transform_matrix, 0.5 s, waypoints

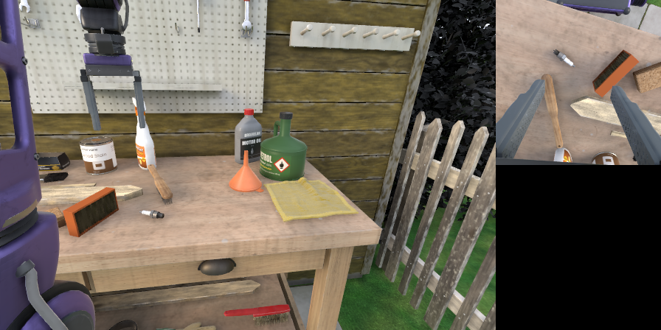R 437 -56 262, 0 0 -100, 0 100 0, 77. Camera -159 -137 379, 87 -32 -36, -34 -94 2
matrix: -1.000 0.000 0.000 0.437 0.000 1.000 0.000 -0.056 0.000 0.000 -1.000 0.262; gripper: 0.077

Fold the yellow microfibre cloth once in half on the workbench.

matrix: -0.996 0.026 0.080 0.426 0.025 1.000 -0.013 -0.156 -0.080 -0.011 -0.997 0.235; gripper: 0.067
